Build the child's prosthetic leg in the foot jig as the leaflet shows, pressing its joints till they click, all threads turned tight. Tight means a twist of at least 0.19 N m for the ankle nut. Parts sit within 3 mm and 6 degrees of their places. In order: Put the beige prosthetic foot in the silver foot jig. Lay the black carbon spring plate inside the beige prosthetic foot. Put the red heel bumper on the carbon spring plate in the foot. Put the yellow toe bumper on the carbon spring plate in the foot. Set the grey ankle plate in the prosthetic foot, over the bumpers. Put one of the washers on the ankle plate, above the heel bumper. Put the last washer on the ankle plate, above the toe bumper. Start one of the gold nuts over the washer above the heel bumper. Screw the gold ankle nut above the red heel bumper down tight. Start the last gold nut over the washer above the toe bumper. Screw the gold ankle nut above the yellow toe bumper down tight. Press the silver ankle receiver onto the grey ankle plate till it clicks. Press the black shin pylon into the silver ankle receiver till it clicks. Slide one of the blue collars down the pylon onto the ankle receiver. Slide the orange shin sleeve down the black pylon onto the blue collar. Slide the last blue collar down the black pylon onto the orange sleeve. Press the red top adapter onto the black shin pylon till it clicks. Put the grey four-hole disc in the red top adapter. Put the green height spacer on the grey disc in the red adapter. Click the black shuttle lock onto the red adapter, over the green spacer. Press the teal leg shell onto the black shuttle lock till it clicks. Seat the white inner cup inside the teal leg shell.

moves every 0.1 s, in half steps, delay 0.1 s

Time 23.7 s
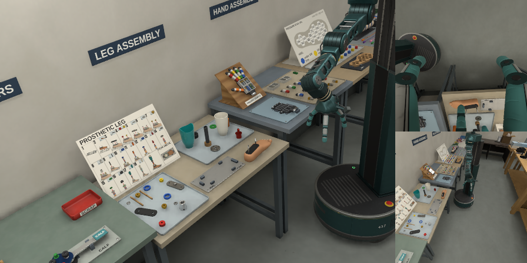C530 R613718592500600500402500481148t500416653i573542653m427542653e633640639

hold
R485506501495496503500
R463514505489490507500
R446518510486484512500
R462514509491488510500
R484504503
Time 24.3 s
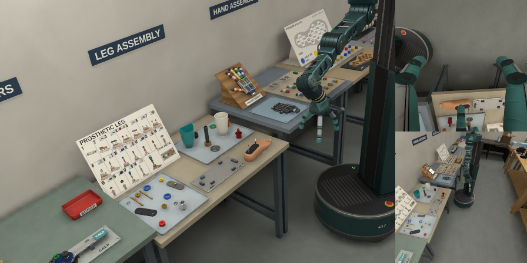C530 R604721593494599492404492473148t500416653i573542653m427542653e631641641

hold
R503498499500500500500
hold
hold
hold
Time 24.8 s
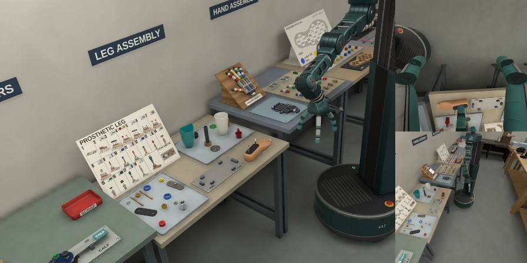C530 R604721593494599492404492473148t500416653i573542653m427542653e631641641

B500500502
B501500508
B501500517
B502500526
R501502498 B502500533
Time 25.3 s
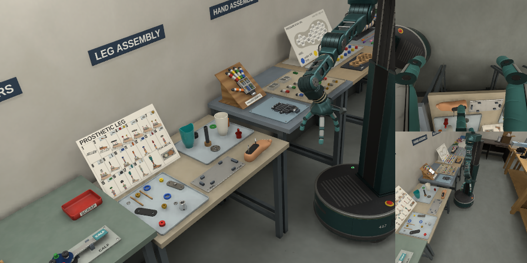C530 R609721588494599491405492469148t500416653i573542653m427542653e633641638

B503500540
R503500499 B503500547
B504500553
B504500559
R501500498 B504500565
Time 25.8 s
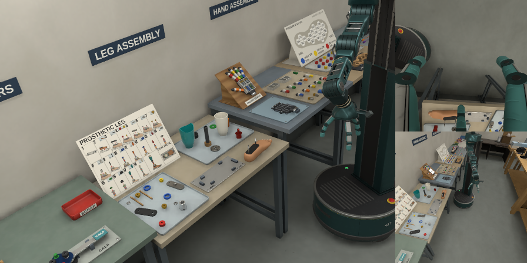C530 R632721572496599490413492452148t500416653i573542653m427542653e646641625

B505500570
B505500574
B505500577
B506500579
R501498501 B506500581
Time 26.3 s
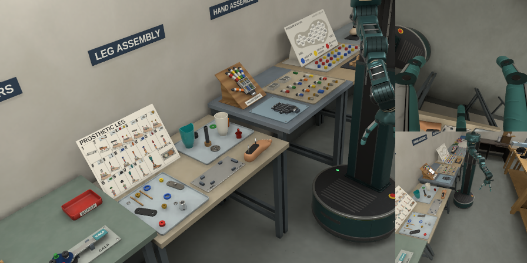C530 R671721556499599490430492429148t500416653i573542653m427542653e670642611

B506500582
B506500582
B506500582
B505500580
R500500500 B505500577
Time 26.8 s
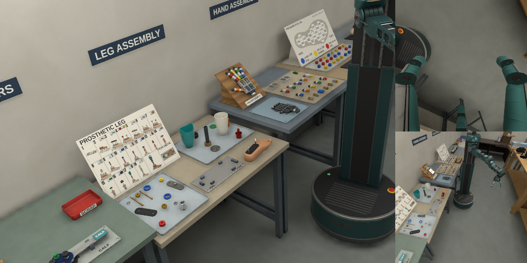C530 R717721552502599490455492411148t500416653i573542653m427542653e699641604

B505500574
B505500570
B505500565
B505500560
B504500554
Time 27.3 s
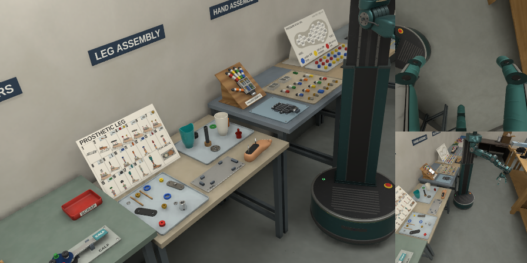C530 R755721559505599491480492402148t500416653i573542653m427542653e724641606

R498500500 B503500547
B503500539
B503500531
R498500498 B502500524
B501500516
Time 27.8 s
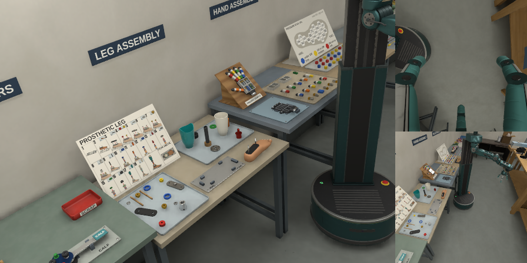C530 R774721568506599491494492401148t500416653i573542653m427542653e738641609

R496500498 B501500508
B502500501
B506500497
B511500493
B517500490
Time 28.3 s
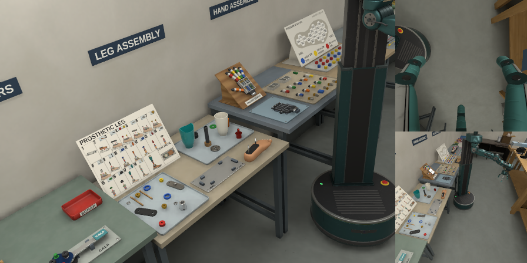C530 R774721566506599491494492401148t500416653i573542653m427542653e737642606

B523500488
B529500486
B534500483
B539499479
B543499476
